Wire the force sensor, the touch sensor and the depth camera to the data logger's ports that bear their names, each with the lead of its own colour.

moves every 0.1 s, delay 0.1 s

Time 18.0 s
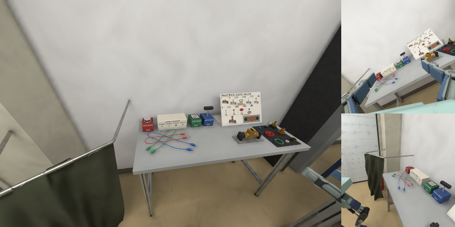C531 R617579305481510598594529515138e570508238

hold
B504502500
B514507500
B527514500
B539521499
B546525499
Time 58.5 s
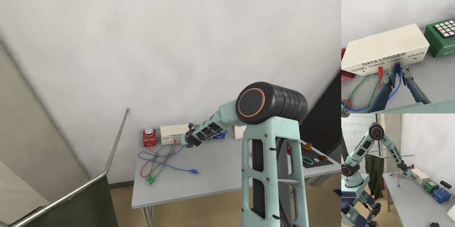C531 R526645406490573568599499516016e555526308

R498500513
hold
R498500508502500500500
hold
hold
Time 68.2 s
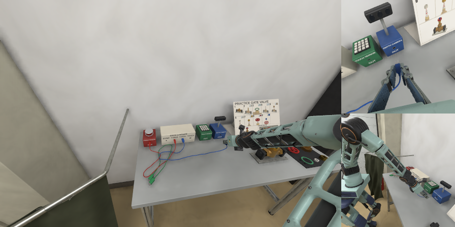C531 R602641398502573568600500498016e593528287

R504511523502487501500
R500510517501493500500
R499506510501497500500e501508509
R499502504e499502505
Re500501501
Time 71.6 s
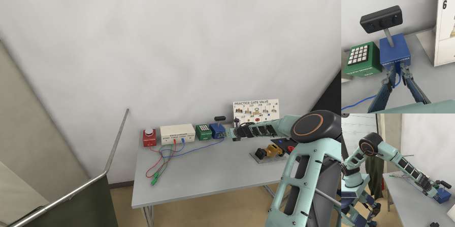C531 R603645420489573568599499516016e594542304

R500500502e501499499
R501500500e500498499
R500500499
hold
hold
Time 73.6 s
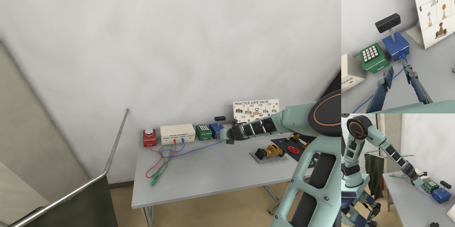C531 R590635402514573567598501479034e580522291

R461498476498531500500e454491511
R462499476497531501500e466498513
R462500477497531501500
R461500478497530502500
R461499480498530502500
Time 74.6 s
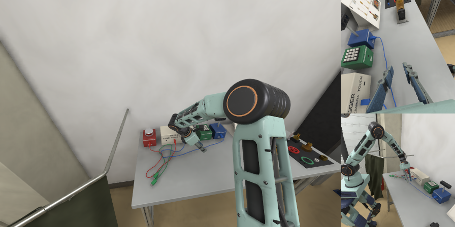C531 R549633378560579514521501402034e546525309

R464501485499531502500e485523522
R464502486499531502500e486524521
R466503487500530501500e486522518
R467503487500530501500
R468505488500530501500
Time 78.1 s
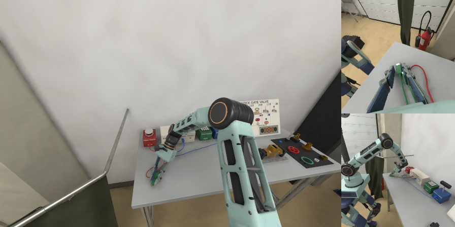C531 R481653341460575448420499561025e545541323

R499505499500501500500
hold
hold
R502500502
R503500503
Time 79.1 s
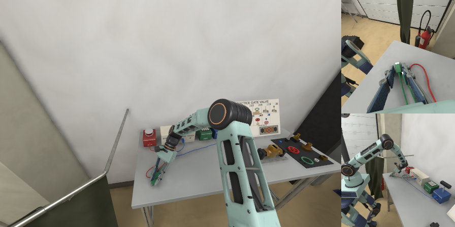C531 R481655341459575448421500561025e545542324

hold
hold
hold
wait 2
R501495500500498500500
R501489500500496500500
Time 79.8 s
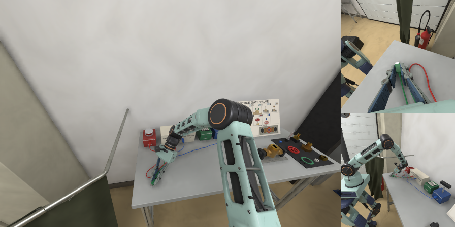C531 R482655341459575448421500562016e546542324

R501480501500492500500
R502472501500487500500
R505471501500481500500
R508474501501475500500
R510485501501471500500
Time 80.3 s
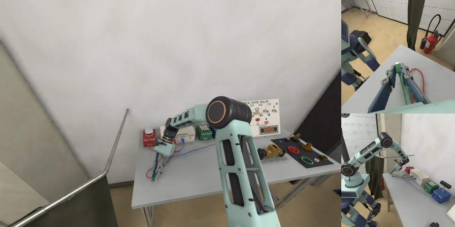C531 R483644341470575441411499545016e542539322

R510494500501469500500
R510499499502469500500
R510499499503470500500
R511499500502470500500
R512500501502470500500e486504501
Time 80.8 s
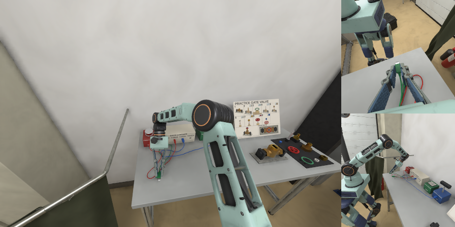C531 R488639341501577436400498496016e532543324

R513500502502470500500
R514499502502470500500
R516499504501469500500
R517499505501470499500
R518499506501471499500
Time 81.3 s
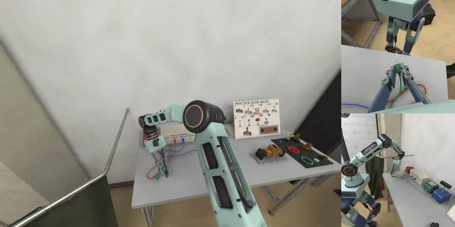C531 R495639342535579450419499442016e526542322

R520500506501470500500
R521500507501470500500
R522500509500470500500
R523500510500471499500e510485489
R524500510500471499500
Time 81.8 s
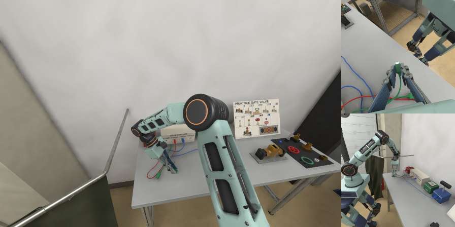C531 R507639347558580481469500405016e526535316

R524500511500470499500
R523500513500470499500
R522501516500471499500
R523501518500471499500
R522501521501471500500
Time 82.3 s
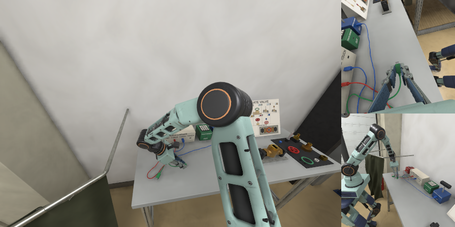C531 R520639354560578516526500403016e533525308

R521500524501471500500
R521500527501470499500e522487483
R521501530501470499500
R519501532501470500500
R518501534501470500500
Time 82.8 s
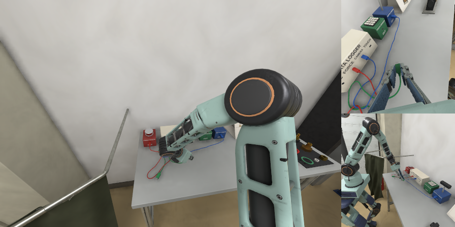C531 R532639368543577547574500433016e544518299

R518501535502470500500
R518501536502470500500
R516502536502470500500
R514504535501472501500
R508507531501476501500
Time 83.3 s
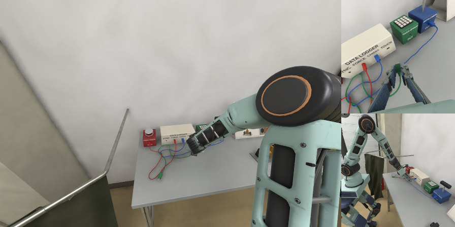C531 R541640387511575565599499484016e558517295

R502510526501481500500
R499509518501488500500
R499506512501492501500e523514507
R500502506e517509503
hold
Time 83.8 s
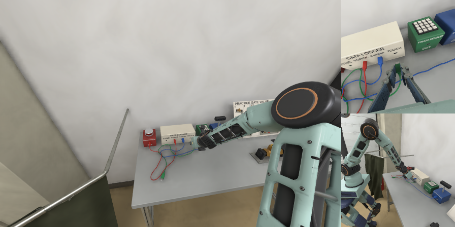C531 R543645398490575565599500516016e572525301

hold
hold
hold
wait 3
R499500504
R499500509
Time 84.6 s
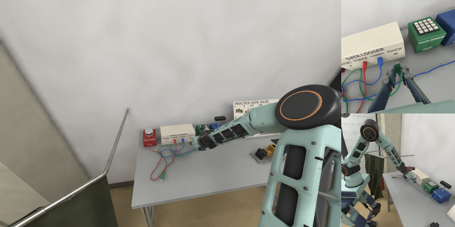C531 R543645399489575565599500516016e574526301

R499500514501500499500
R498500517
R498500516
R498500513
R498500510
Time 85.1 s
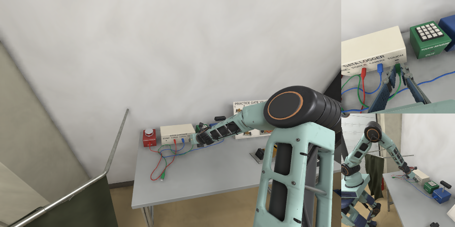C531 R542645406490574566599499516016e570528305

R499500507
hold
hold
hold
R499500507
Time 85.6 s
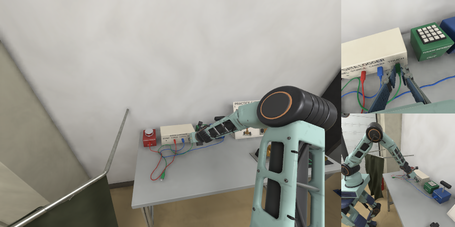C531 R541645409490575566599499516016e568528307

R499500510
R498500512
R498500512
R498499510
hold
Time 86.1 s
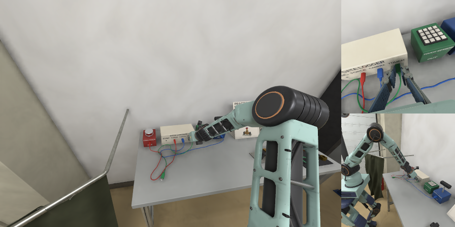C531 R541645411490575565599499516016e566528308

hold
R499500507
R499500505
R500500502
R500499500
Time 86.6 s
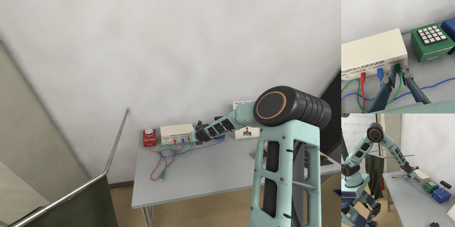C531 R541645410490575566599499516016e566528308

hold
hold
R500499501500500500518
hold
hold
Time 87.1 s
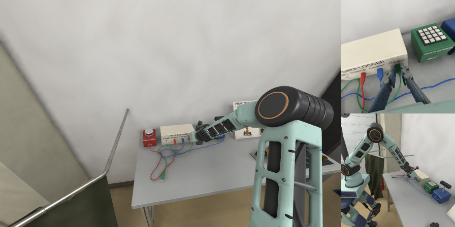C531 R541645410490575566599499516018e567528307

R500501500
hold
hold
hold
R501497497
R501492493
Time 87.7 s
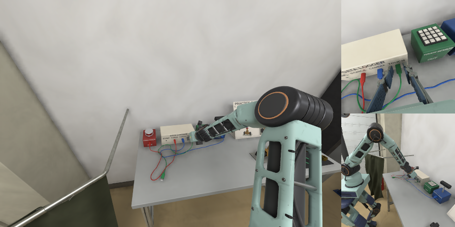C531 R541645410490575566599499516034e567528307

R501485487
R501481481500502500500
R497481475500510500500
R492484472500519500500
R488490474499525500500
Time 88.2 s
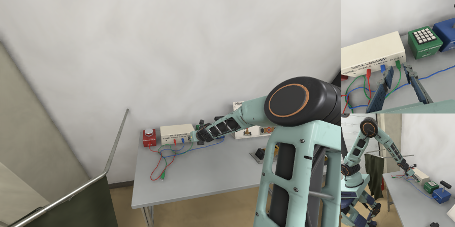C531 R541637402494574567600499510034e563520298

R487496477499529500500
R485499477499530500500
R485501477499530500500
R485500478499531500500
R484500478498531500500
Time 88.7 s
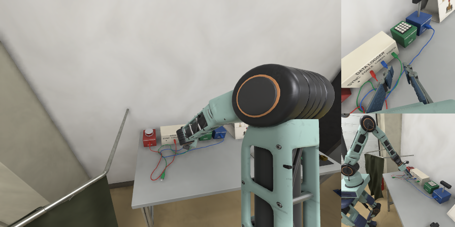C531 R534634389526575561591501459034e543515295

R483500479498530501500
R484500480499530502500
R483500481498530502500
R483499482498530502500
R483499484498530502500
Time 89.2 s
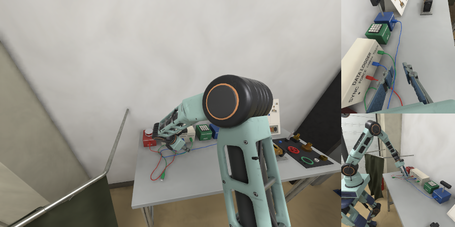C531 R525634377552577536555502416034e533521303

R484500485499530503500
R485501487499529503500
R484501488499530502500
R484502490499530502500
R484503491499529502500
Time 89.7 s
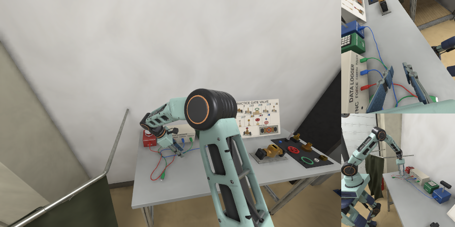C531 R516633369559581501500501400034e525531312

R485504493500529501500
R485505494500529500500
R486505496500529500500
R486505497500530501500e501523516
R487506498499529500500e504524516
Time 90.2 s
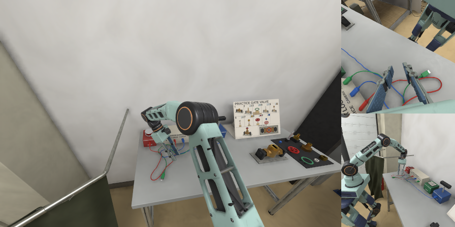C531 R509635365551582472452500412034e521543321

R487507499499529500500
R487507500499529500500
R489507501498530500500
R490508502497529500500
R491507502497529499500
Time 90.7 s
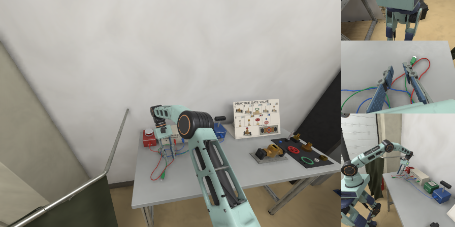C531 R501638365528581448412500452034e523554328

R492507503497529499500
R492507504498527500500
R493506504498524500500
R494504502498519500500
R496504502499513500500
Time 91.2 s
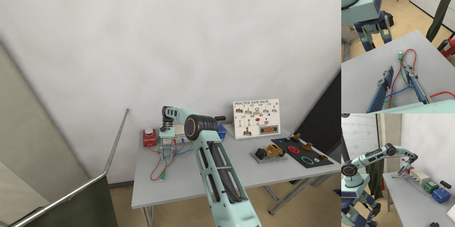C531 R497642366497578437400500504034e529560332

R498502501499508500500
hold
hold
hold
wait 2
R499501496
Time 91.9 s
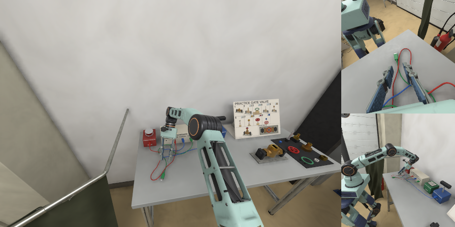C531 R495644367486577437402500522034e532560333

R499502490500500500496
R498502482500501500500
R496504476500502501493
R495505469
R495505466501502500497
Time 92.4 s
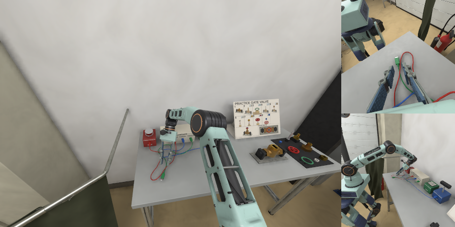C531 R494645359485576437403500523027e534553330

R495506466
R496507469500502500500
R497511477
R498513487
R498513492
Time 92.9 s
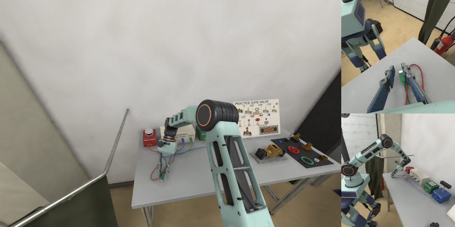C531 R492649343483577439403499526024e536542323

R498512495
R499510497
R500509498
R500505499
hold
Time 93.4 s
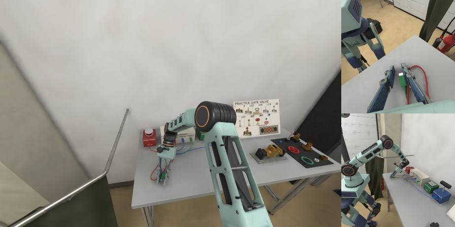C531 R491655340483577438403499526024e535544325

hold
R499501503500500500510
R498500506
R500500512
R503500515
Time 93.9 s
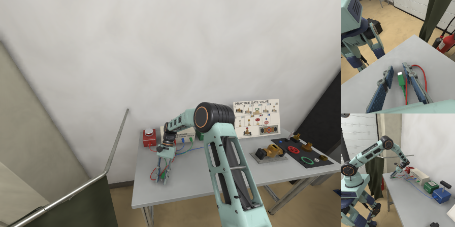C531 R490655341483577438403500526034e535545325

R504500515
R504500514
R504500513
R503501510
R502500505
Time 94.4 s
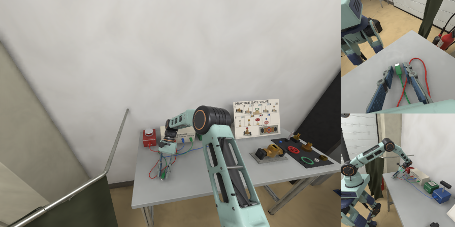C531 R492655349483577438403499526034e535549328

hold
R500500501
hold
hold
hold
R500500501500498500500
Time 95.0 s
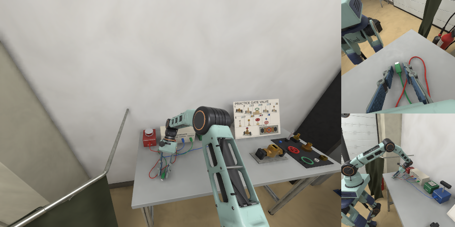C531 R493655350483577438403499526034e535550328

R500501502500496500466
R500501501500497500500
hold
hold
hold
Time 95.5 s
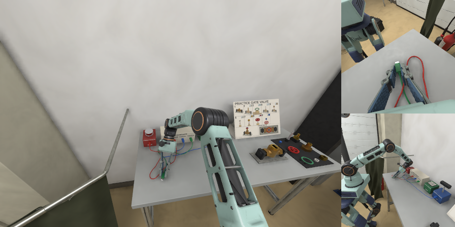C531 R493655350485577438403500522016e534551329

hold
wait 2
R500495500500498500500
R501489500500496500500
R502480500500493500500
R504472500500489500500
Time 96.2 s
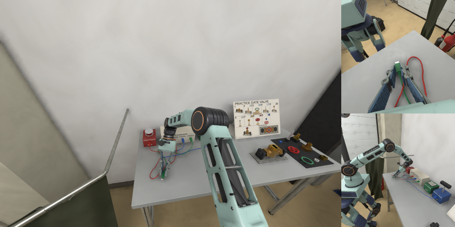C531 R493653350487577437402499520016e534550328

R508471500501481500500
R513475499501474500500
R516485498501471501500
R517494498501470501500e493496496
R518498499502470501500
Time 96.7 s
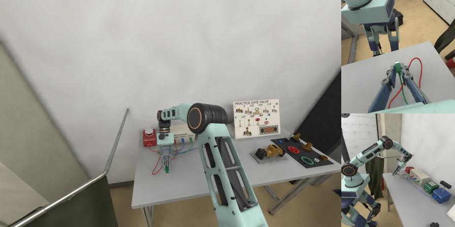C531 R497640350507578438401499487016e529545324

R518499499502470501500
R519499499502470501500
R521499501502470500500
R522499503502470500500
R524499503502470501500
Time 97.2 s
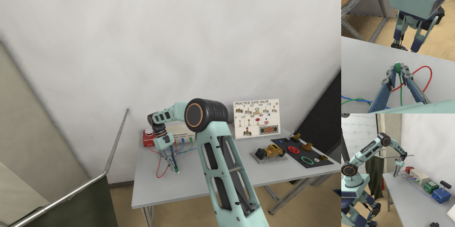C531 R509639350540581456428498431016e527539320

R528499504501470501500
R530499506501470500500
R531500508501470500500
R533500508501470499500
R535500509500470499500
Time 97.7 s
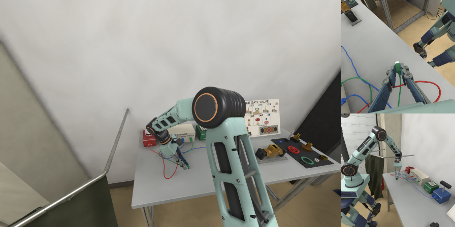C531 R524639353556582487478500402016e531527310

R535500511500470499500
R535500513500470499500
R535500514501470499500
R535501518501470499500
R533501521501470500500
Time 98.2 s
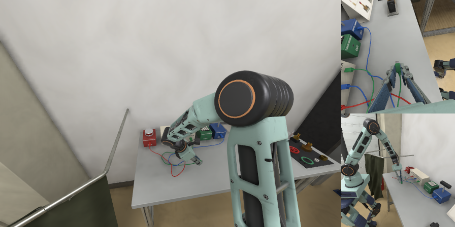C531 R543639360556580521535500406016e539517298

R531501525501471500500e520491484
R530500528501470499500e521494488
R528500531502470499500
R526500534503470500500
R525501536502470500500
